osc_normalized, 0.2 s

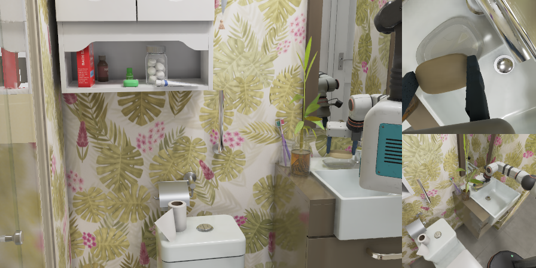R 289 -713 184, 14 -36 -92, -95 -32 -2, 79. Camera -78 1199 707, 45 -86 -24, -89 -46 0

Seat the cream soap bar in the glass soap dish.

[0.006, -0.018, -0.003, -0.011, -0.004, 0.013, -0.58]
